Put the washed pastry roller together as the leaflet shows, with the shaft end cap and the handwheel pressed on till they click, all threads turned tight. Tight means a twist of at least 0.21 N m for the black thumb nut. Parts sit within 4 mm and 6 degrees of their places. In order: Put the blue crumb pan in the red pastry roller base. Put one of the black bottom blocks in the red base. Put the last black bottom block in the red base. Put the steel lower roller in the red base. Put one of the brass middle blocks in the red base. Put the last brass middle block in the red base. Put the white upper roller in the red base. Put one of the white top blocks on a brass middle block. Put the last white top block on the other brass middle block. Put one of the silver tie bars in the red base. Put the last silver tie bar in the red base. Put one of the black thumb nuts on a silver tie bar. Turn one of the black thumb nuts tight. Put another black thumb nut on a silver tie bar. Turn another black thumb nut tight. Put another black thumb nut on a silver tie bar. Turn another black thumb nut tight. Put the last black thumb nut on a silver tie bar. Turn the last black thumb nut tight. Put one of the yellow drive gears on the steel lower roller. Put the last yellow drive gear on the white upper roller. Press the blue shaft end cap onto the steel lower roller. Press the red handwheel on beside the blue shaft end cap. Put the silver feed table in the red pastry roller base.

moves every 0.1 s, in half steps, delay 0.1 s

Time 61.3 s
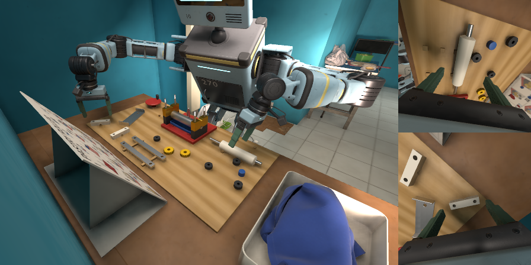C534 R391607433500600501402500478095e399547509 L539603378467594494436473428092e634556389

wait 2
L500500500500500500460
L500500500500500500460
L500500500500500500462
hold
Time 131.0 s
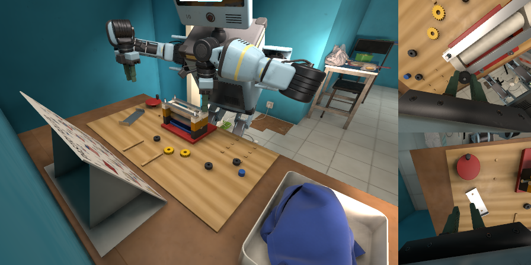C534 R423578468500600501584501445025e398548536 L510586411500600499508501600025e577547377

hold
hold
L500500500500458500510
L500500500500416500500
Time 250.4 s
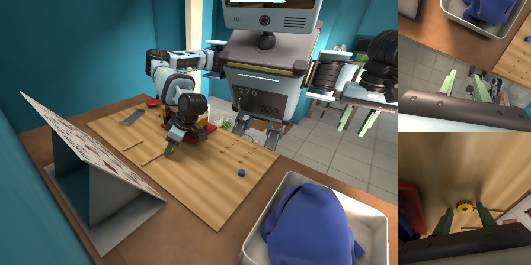C534 R475616384459590510477500403054e462553444 L609574353500600500414500551039e681545364

hold
hold
R500500500502500501466
hold
hold
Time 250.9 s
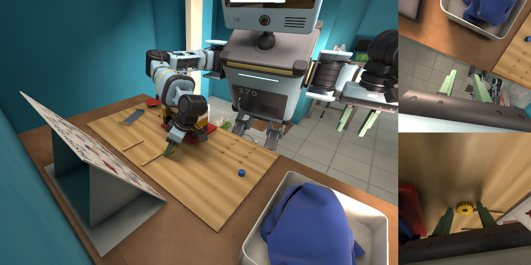C534 R475616384458590511477501403040e462553444 L609574353500600500414500551039e681545364

hold
hold
hold
R500496500
R500488500498500499500
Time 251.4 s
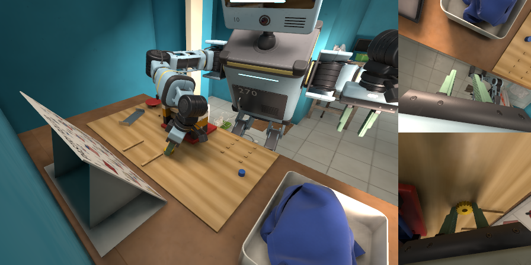C534 R475616384458590511477501403035e462552444 L609574353500600500414500551039e681545363

R501468498497500497500
R503446499495502491500
R504422500490504483500
R505402498484506476500e479458539
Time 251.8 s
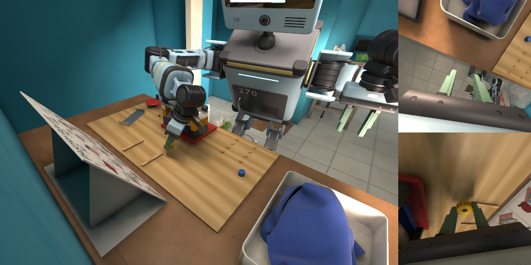C534 R476605384465593507475498403035e460548448 L609574353500600500414500551039e681545363

R504394502482506470500e478458545
R501398513479506467500e471468557
R494418534478508464500
R486438557477508464500
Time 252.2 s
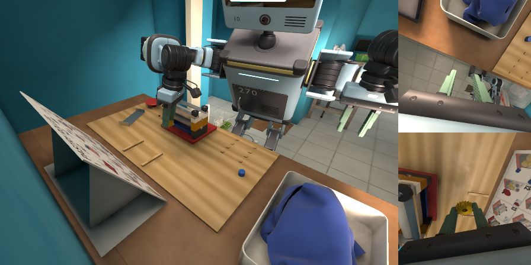C534 R476585386485599495470490405035e455541456 L609574353500600500414500551039e681545364

R478458580477506462500
R470474598479506463500
R468482608479508463500
R467484610479508463500
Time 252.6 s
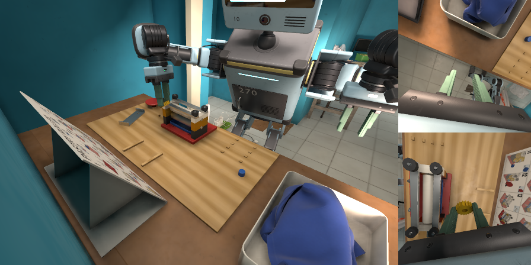C534 R470576408515596475460483410035e443547492 L609574353500600500414500551039e681545364

R467484612479506463500
R465484611478506464500
R466486607478506464500
R468490604479506463500
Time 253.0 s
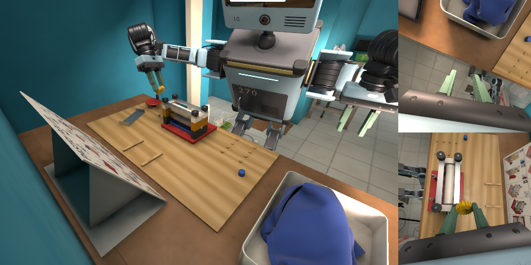C534 R463572432538583458451480415035e448554526 L609574353500600500414500551039e681545364

R472508588479506463500
R479534567479506463500
R489558541478508464500e543512567
R497580516479508467500e529512543
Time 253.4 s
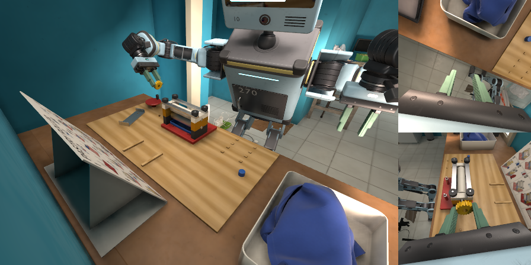C534 R459577446554564445442481421035e457556544 L609574353500600500414500551039e681545364

R504582500482506472500e514510519
R509570493487504479500
R510548491493502486500
R510524491497502492500
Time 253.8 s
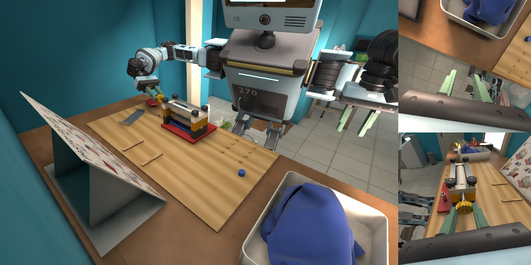C534 R460594446563544436435483426035e461559549 L609574353500600500414500551039e681545364

R507508494
R503502497498500499500
hold
hold
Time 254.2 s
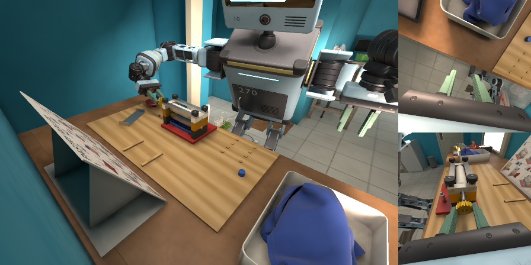C534 R461595445563542435435483426035e460559549 L609574353500600500414500551039e681545364

hold
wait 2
R503498497502500501500
R507498494
R508500492
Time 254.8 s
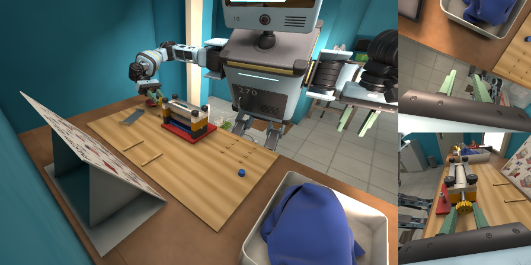C534 R462595445563543435435484426035e460559549 L609574353500600500414500551039e681545364

R508500492500498500500
R509500493
R509500493
R508500492
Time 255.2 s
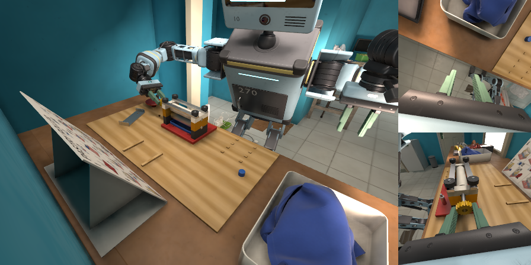C534 R464595443563543436435484425035e460559548 L609574353500600500414500551039e681545364

R508500492
R508500492
R508500492
R509500493
